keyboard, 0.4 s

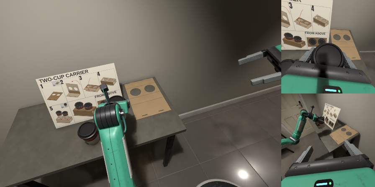R 366 307 396, -86 49 13, 15 0 99, 110. L -139 479 415, -8 61 79, 99 -1 10, 91. Base. Camera 689, -4 71 70, 100 6 0

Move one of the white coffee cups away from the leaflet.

L> a62 r28 s16 x8
